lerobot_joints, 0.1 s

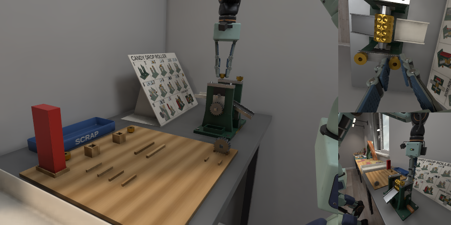R joints 33 34 -18 78 10 70 -164, 435 -393 209, 0 0 -100, 92 38 0, 23. Torso joints 326. Base. Camera 150 548 312, 47 -84 -28, -87 -49 3
{"j1.pos": 32.8, "j2.pos": 34.2, "j3.pos": -17.5, "j4.pos": 77.8, "j5.pos": 10.4, "j6.pos": 69.5, "j7.pos": -163.6, "grip.pos": 17, "t1.pos": 325.9, "forward.pos": 0.0, "left.pos": 0.0, "turn_left.pos": 0.0}

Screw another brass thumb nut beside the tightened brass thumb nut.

{"j1.pos": 29.0, "j2.pos": 35.2, "j3.pos": -23.6, "j4.pos": 78.0, "j5.pos": 14.2, "j6.pos": 69.8, "j7.pos": -144.1, "grip.pos": 9, "t1.pos": 327.1, "forward.pos": -0.2, "left.pos": -0.1, "turn_left.pos": 0.0}
